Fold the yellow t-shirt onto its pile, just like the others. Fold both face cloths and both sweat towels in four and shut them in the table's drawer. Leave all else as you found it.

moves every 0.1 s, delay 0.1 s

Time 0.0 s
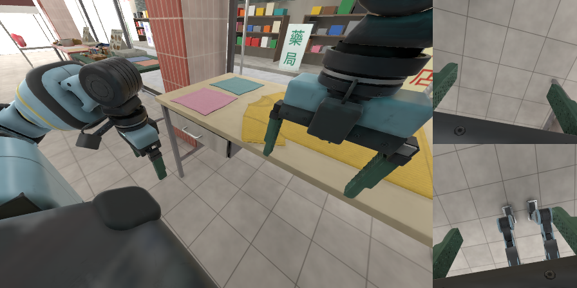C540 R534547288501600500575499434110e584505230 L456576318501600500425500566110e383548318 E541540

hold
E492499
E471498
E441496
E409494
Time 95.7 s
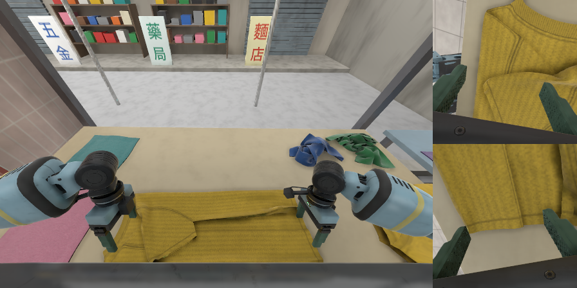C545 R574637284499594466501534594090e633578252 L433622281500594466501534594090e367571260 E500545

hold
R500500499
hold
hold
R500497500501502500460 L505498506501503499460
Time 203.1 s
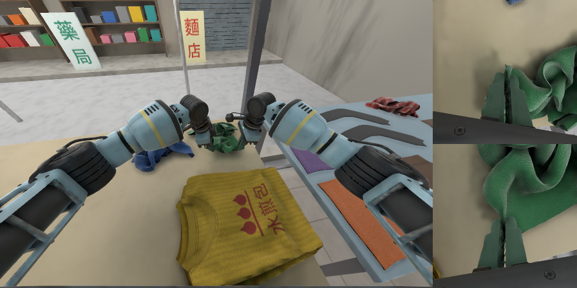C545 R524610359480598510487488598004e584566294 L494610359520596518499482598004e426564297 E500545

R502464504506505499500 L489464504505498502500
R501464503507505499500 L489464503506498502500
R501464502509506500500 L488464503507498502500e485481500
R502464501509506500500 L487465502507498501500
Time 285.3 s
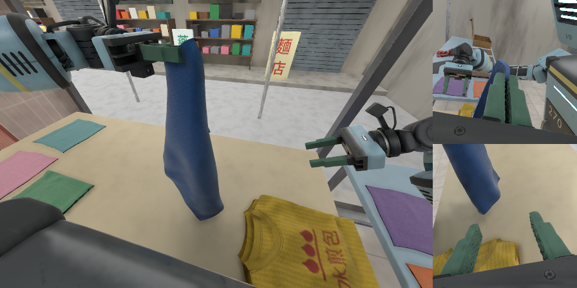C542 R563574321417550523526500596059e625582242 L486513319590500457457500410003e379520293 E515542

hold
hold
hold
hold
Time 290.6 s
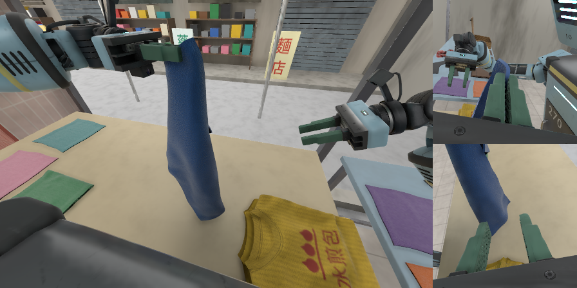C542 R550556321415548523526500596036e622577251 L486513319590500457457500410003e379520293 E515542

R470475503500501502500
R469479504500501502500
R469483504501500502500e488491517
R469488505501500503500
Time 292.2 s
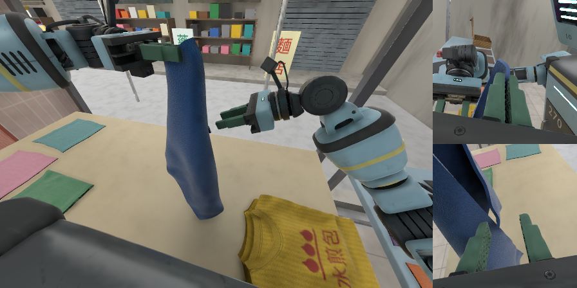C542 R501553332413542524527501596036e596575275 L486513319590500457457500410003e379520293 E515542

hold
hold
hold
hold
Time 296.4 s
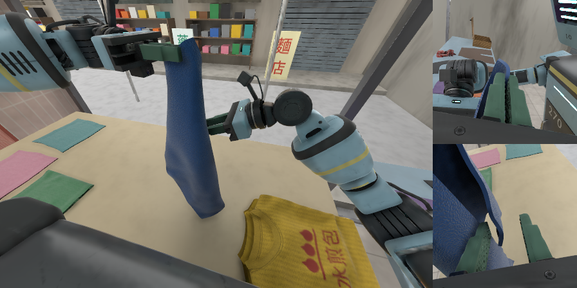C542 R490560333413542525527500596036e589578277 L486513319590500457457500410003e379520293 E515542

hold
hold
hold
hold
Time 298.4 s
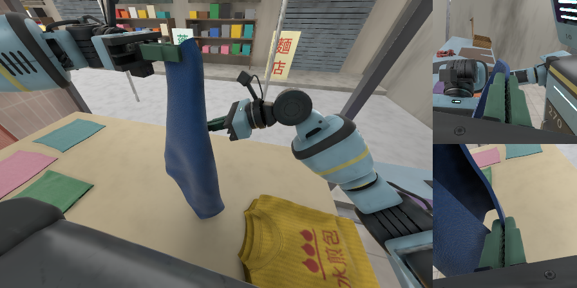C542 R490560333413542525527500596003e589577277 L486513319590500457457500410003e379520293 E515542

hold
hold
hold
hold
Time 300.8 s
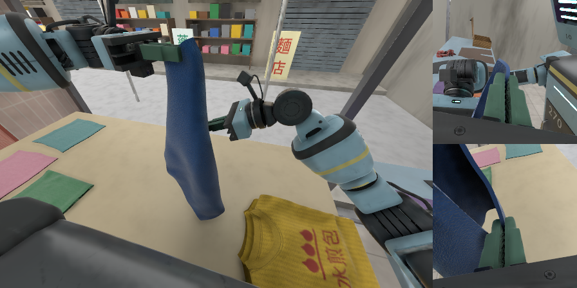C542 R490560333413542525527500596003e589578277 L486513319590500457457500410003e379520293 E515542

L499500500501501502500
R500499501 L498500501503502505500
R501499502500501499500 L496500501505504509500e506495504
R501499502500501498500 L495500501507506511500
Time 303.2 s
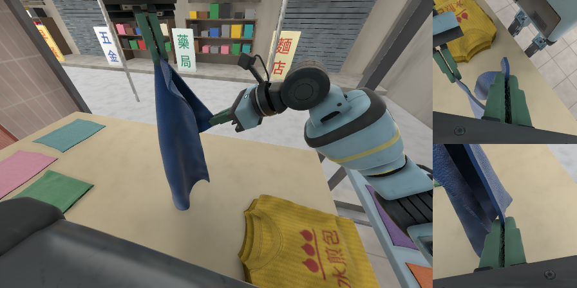C542 R496555333425557535537492593003e593565279 L475517324527582450411502455003e408499301 E515542

R503497498500501497500 L497502502512508502500
R503498498501502497500 L498502502513508500500
R503497498501502496500 L497502502513508500500
R503497498500501496500 L496502501512508500500e495494492
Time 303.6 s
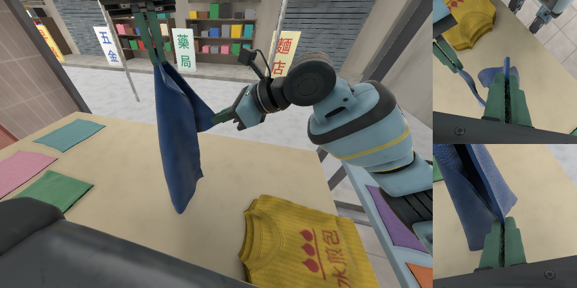C542 R498553332430561537539489592003e594562280 L473518325519592465405507469003e408496299 E515542

R503497498500501496500 L497501501512508500500
R503497498500501497500 L497502501513508500500
R503496498501502497500 L497501501513508500500
R502497497501502497500 L497502501512508500500
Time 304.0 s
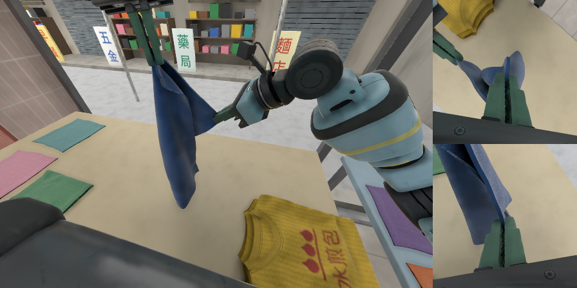C542 R499552331433564538540488591003e594559280 L472518325516596479403512481003e406495296 E515542

R502496497500501496500 L498502500512508500500
R503496497500501496500 L498502501513508500500
R503496497500502496500 L497501501513508500500
R503496497501502497500 L497501501512507500500
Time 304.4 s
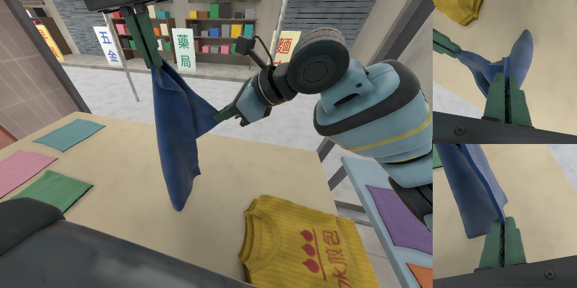C542 R500550330437567539541485590003e594556281 L471519325514599495401514495003e402494293 E515542

R503495496501501497500 L497501501512507500500e490506499
R503496496500501496500 L497502501512508501500
R503495497500501496500 L497502501513508501500e489509501
R503495497500501497500 L497501501512508500500
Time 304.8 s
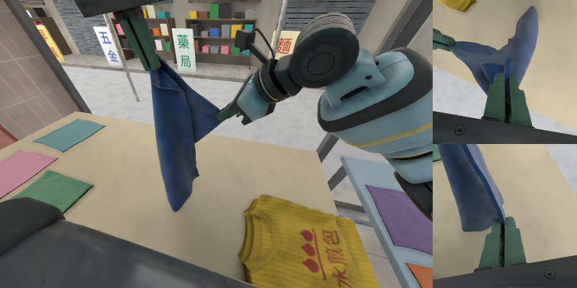C542 R502548328442570541542483589003e594552281 L470520326513598512401512509003e397497292 E515542

R504494496501502496500 L497502502510509501500
R505494495501502494500 L497502502509511502500
R506492495501502494500 L496502501508512503500
R507492494501502493500 L495503500507512504500
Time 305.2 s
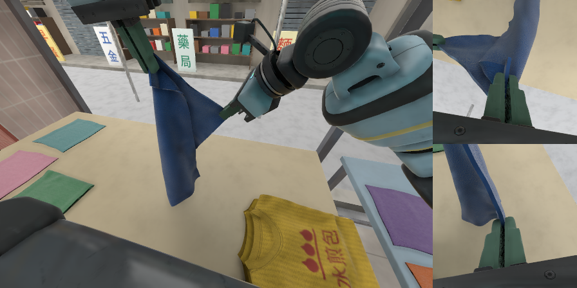C542 R504545327448574543543478588003e594547281 L468521327514596526404507528003e393500292 E515542

R507490494501502493500 L495503501507512504500
R507489493501502493500 L496503501507512504500
R507489493500502493500 L495504501507513505500
R507489493501502493500 L495504502507513505500
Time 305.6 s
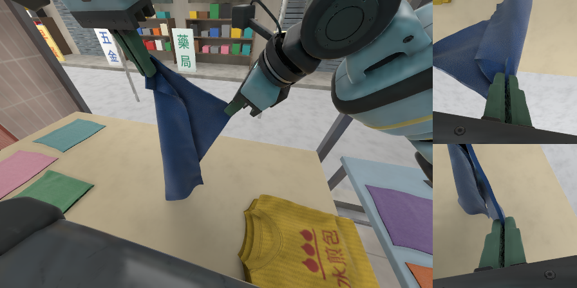C542 R507541324458579545543473586003e593540281 L466523328514593533411497546003e390503292 E515542

R506488493501501493500 L496504501506512504500
R506489493501501493500 L496503501506512504500
R505489493501502493500 L496503501506512505500e495509502
R504489493501502493500 L496503501506513506500e497511505
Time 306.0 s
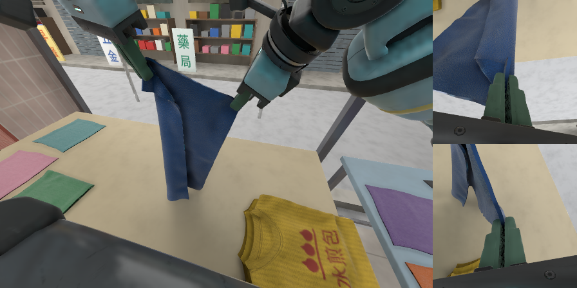C542 R510536321467582547541467585003e592532281 L464524328514591539422486561003e387506292 E515542

R503490494501502492500 L496503501505513506500
R503489494501501492500 L497502501504512506500
R503490493501501492500e497479495 L497503501504512506500
R503490493501501492500e498476493 L498503500504513507500
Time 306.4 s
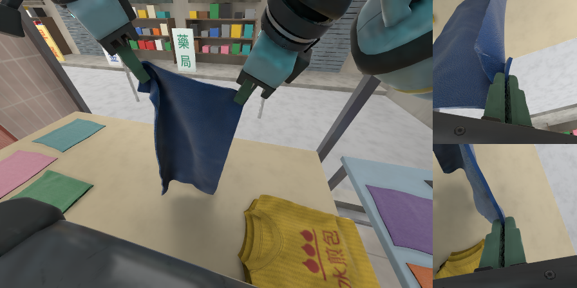C542 R511531318478584549539461584003e589524280 L463526328513590542436475573003e386508293 E515542

R503490493502501492500e496476493 L498502500504513507500
R502491494501501492500e495479494 L498503501504512506500
R501492495501501494500e495481494 L498502501503509505500
R500494496501501496500e497484494 L498501500502507504500
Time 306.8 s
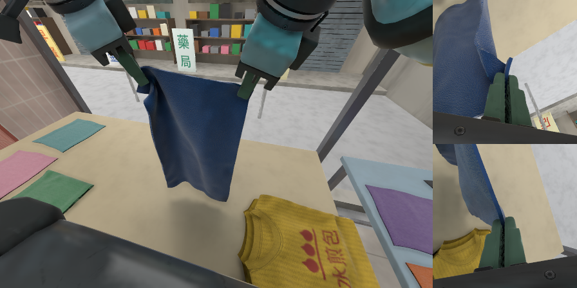C542 R512528315488585550536456583003e588516277 L462527329513589545451466581003e385509293 E515542

hold
R501500500500500499500 L500501500
hold
R500500500
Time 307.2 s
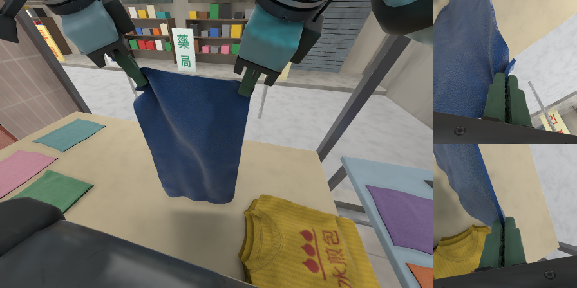C542 R512527315490585551535455582003e587512276 L462527328513588545456464582003e385509293 E515542

hold
hold
hold
hold
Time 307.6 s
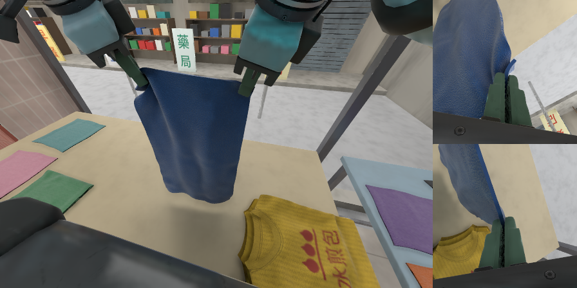C542 R512527315490585551535455582003e587512276 L462527328513588545456464582003e385509293 E515542

hold
hold
hold
hold
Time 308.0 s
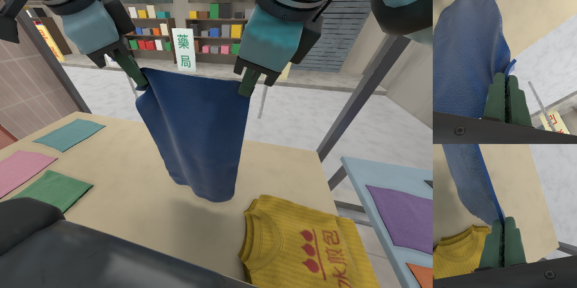C542 R512527315490585551535455582003e587512276 L462527328513588545456464582003e385509293 E515542

hold
hold
hold
hold
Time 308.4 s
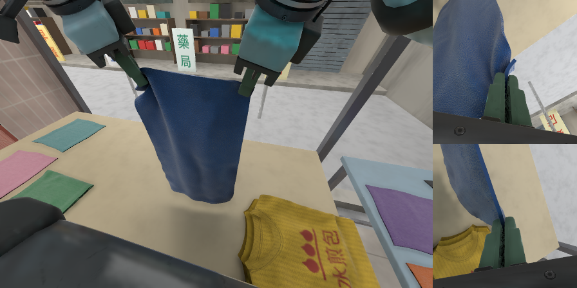C542 R512527315490585551535455582003e587512276 L462527328513588545456464582003e385509293 E515542

hold
hold
hold
hold
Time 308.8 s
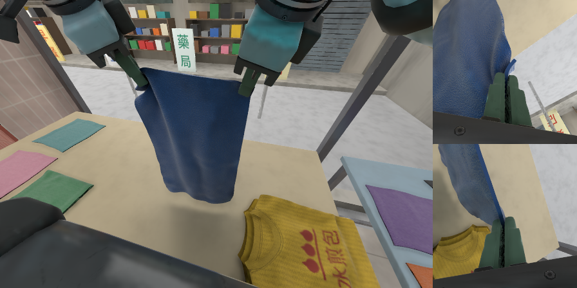C542 R512527315490585551535455582003e587512276 L462527328513588545456464582003e385509293 E515542

hold
hold
hold
hold
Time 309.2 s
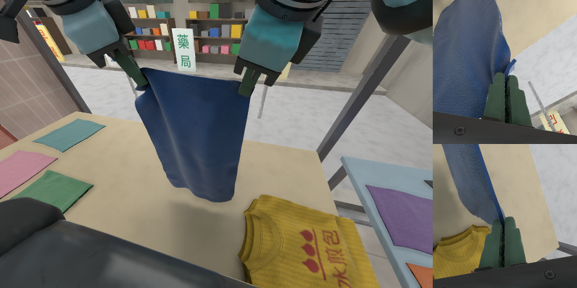C542 R512527315490585551535455582003e587512276 L462527328513588545456464582003e385509293 E515542

hold
hold
hold
hold
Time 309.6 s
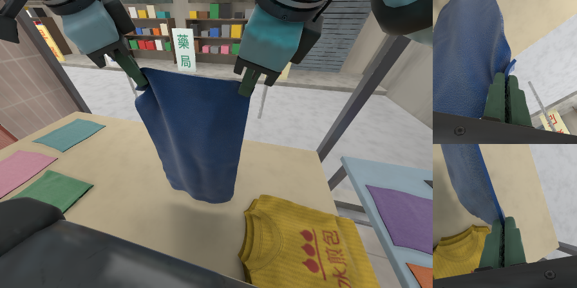C542 R512527315490585551535455582003e587512276 L462527328513588545456464582003e385509293 E515542

hold
hold
hold
hold
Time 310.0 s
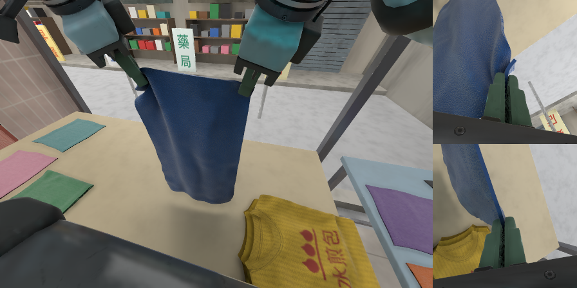C542 R512527315490585551535455582003e587512276 L462527328513588545456464582003e385509293 E515542

hold
hold
hold
hold
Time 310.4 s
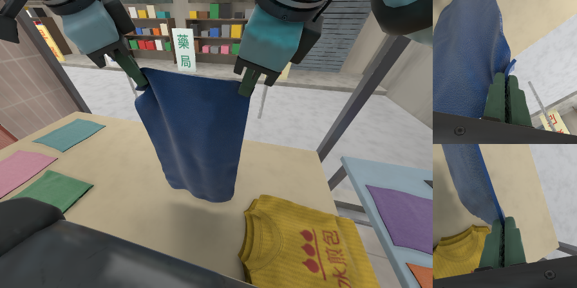C542 R512527315490585551535455582003e587512276 L462527328513588545456464582003e385509293 E515542

hold
hold
B499501500
B499504500
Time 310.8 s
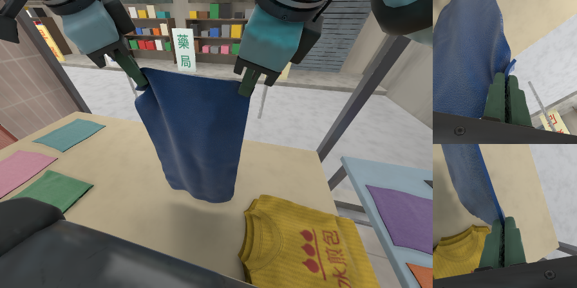C542 R512527315490585551535455582003e587512276 L462527328512588545456464582003e385509293 E515542

B498506500
B497508500
B496511500
B495513500
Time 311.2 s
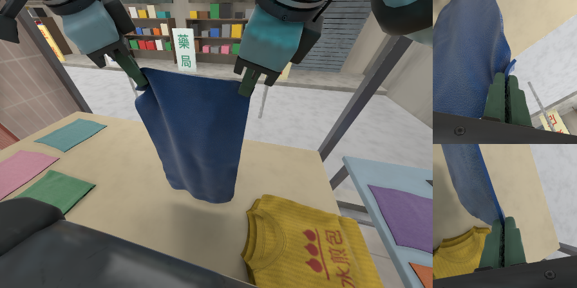C542 R512527315490585551535455582003e588512276 L462527328512588545456464582003e386509293 E515542

B495515500
B494517500
B493519499
B492521499
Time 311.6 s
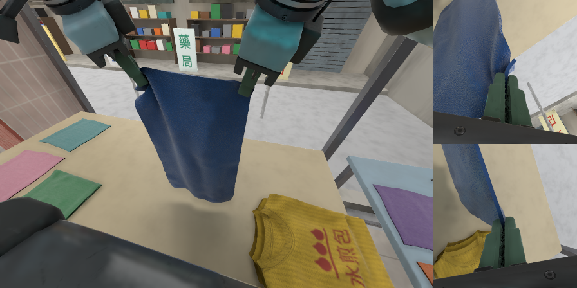C542 R512527315490585551535455582003e587512276 L462527328512588545456464582003e385509292 E515542

B492523500
B491525500
B490527500
B489529500
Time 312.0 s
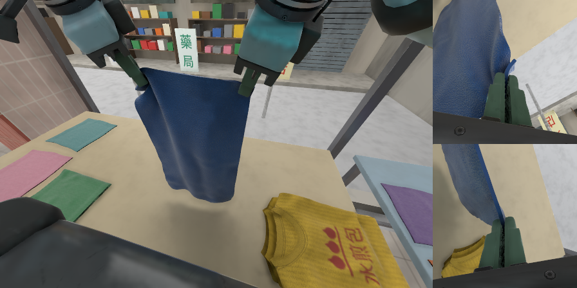C542 R512527315490585551535455582003e589512276 L462527328512588545456464582003e387509293 E515542

B489531500
B489532499
B488533499
B488534500
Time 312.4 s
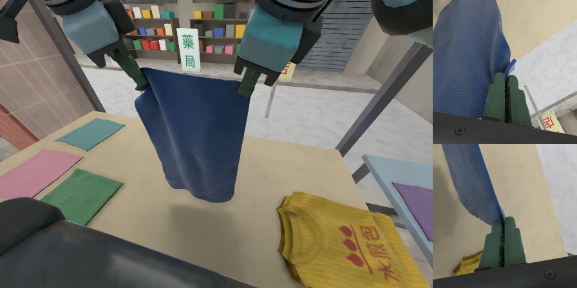C542 R512527315490585551535455582003e587512276 L462527328512588545456464582003e385509292 E515542

B487535500
B487536500
B486537499
B486539499
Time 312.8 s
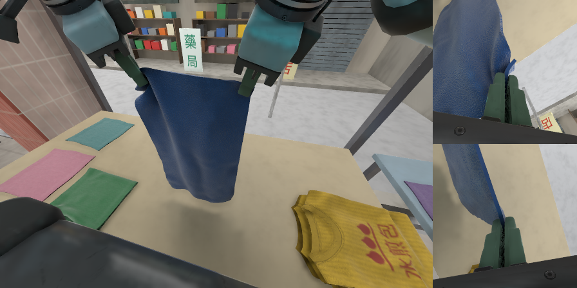C542 R512527315490585551535455582003e587512276 L462527328512588545456464582003e385509293 E515542

B486539500
B486539500
R500500500 B485540500
B485540499
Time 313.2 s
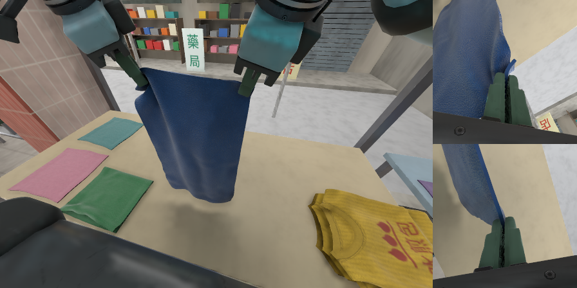C542 R512527315490585551535455582003e590512276 L462527328513588545456464582003e388509293 E515542

B486540499
B486540500
B485540500
B485540499
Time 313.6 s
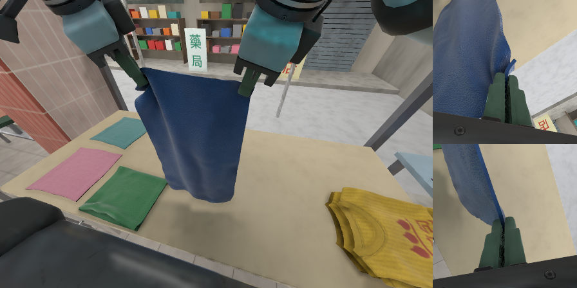C542 R512527315490585551535455582003e589512276 L462527328512588545456464582003e387509293 E515542

B486539499
B486539500
B486538500
B487537500
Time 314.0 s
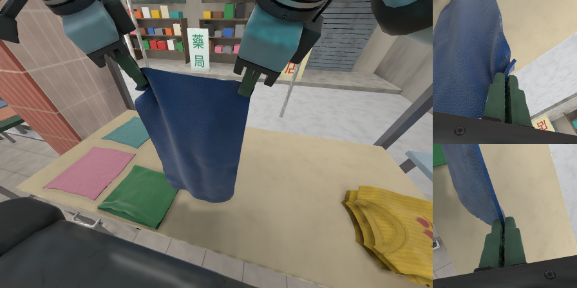C542 R512527315490585551535455582003e587512276 L462527328513588545456464582003e385509293 E515542

B487537499
B487536499
B487534500
B488533500
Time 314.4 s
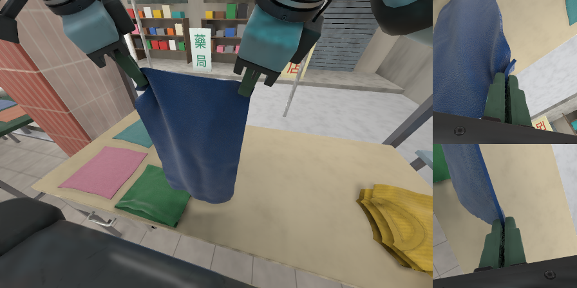C542 R512527315490585551535455582003e589512276 L462527328513588545456464582003e387509293 E515542

B489532500
B489530500
B490528500
B490527499
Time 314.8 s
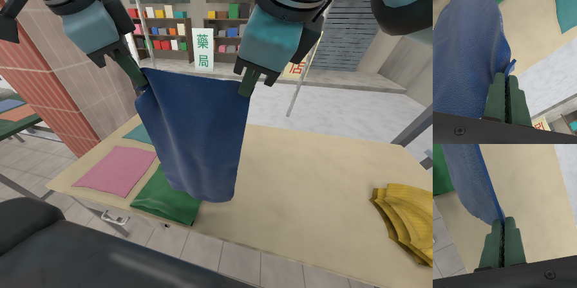C542 R512527315490585551535455582003e589512276 L462527328513588545456464582003e387509293 E515542

B491525499
B492523500
B492521500
B493519500
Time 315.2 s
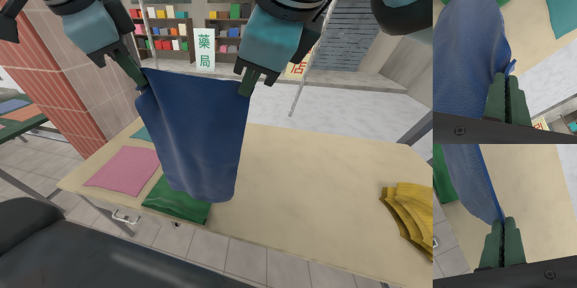C542 R512527315490585551535455582003e587512276 L462527328513588545456464582003e385509293 E515542

B494517500
B495515500
B495513500
B496511500
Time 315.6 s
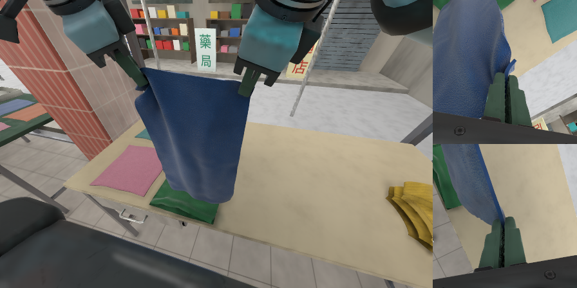C542 R512527315490585551535455582003e588512276 L462527328513588545456464582003e386509293 E515542

B497508500
B498506499
B499504500
hold
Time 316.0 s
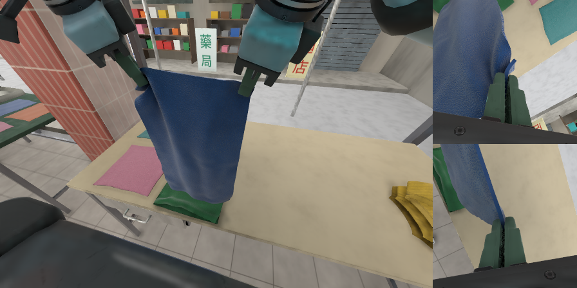C542 R512527315490585551535455582003e587512276 L462527328513588545456464582003e385509293 E515542

hold
hold
hold
E498501
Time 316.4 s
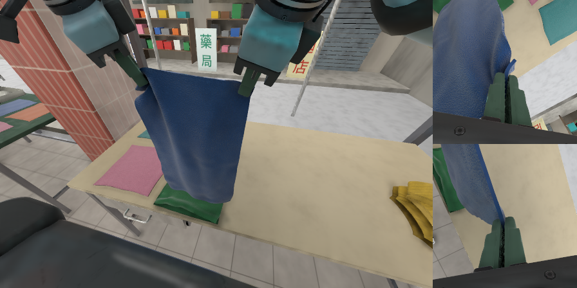C542 R512527315490585551535455582003e587512276 L462527328513588545456464582003e385509293 E515542

E481503
E454506
E427509
E417511
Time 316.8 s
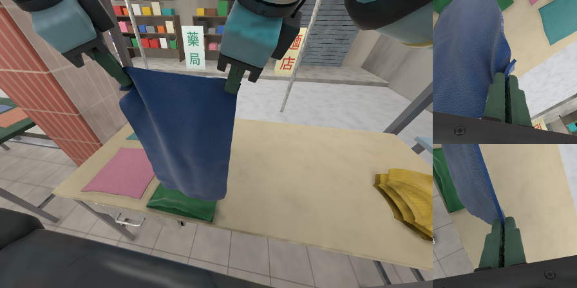C543 R503526316485585550526455585003e582512285 L451526324508588546447464577003e379509280 E509543

E429509
hold
hold
hold
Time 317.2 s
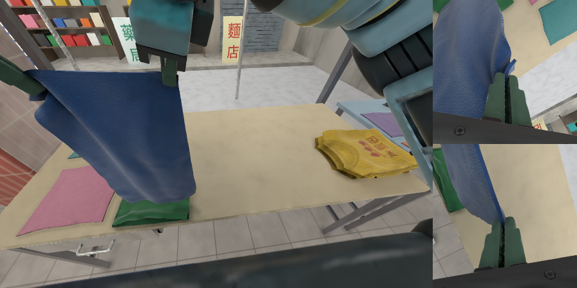C545 R479526313472585544501455589003e563511306 L427526307494588546428464559003e370508245 E493545

hold
hold
hold
hold
hold
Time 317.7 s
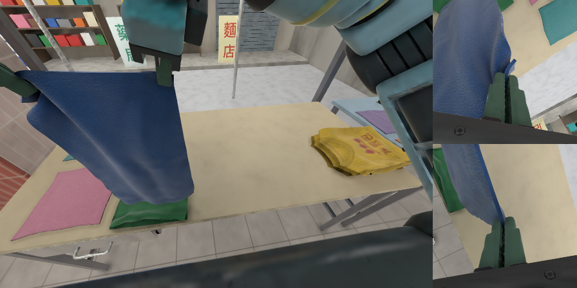C545 R478526313471585543500455589003e562511307 L426526306494588546427464559003e370508243 E492545

hold
R511500502e513495498 L511500502
R523500504499500499500e526492496 L523500504499501501500
R536500507499500499500e536497496 L537500506498502502500
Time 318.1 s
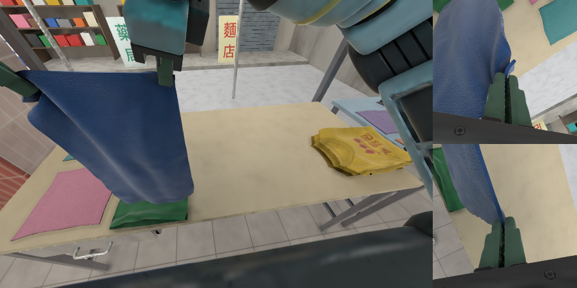C545 R479526313471585543500455589003e565510306 L428525306494588546427464559003e371507244 E492545

R544500508499499498500e544496493 L545500507498503502500
R546503508e544501493 L546503507497503503500
R543502507499500498500e539505493 L543502507498503503500
R541503506498500497500 L540503506498503502500
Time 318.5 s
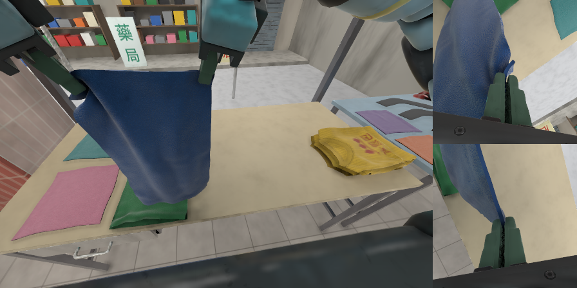C545 R496526317473587542499456590003e582510304 L445526310492590544431464562003e382500255 E492545

R538502506498499497500 L538502505498503502500
R536503506499499497500 L536503505498503502500
R535503505499500497500 L535504505498503502500
R532503504499500497500e528504488 L532504504498503502500
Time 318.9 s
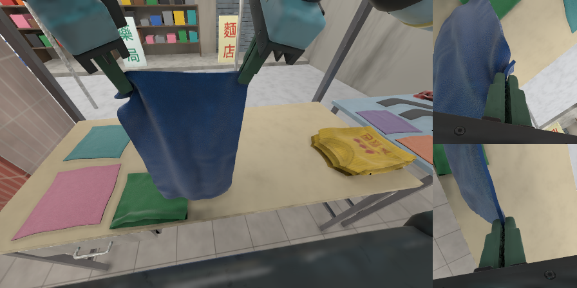C545 R514528319476589539496459591003e596514301 L462527312490591541435463566003e396494265 E492545

R530504504e528499484 L529504504498503502500e526501518
R528504503499499498500e524501485 L526504503498503502500e524500514
R525504504498499498500 L524504503498503502500e525497510
R523505503498500497500 L522504503498503502500e523497508
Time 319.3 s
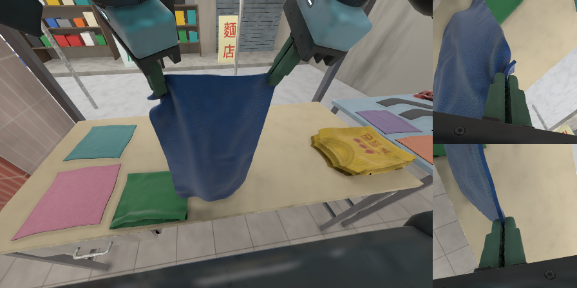C545 R527529321478590538495460592003e608516295 L475529314489592539439463570003e408493272 E492545

R521505502499500497500 L520505502498503502500
R519505500497499498500 L517506500497503502500
R518506496495499498500 L515506496494503501500
R517508485492499498500 L515507484491502500500
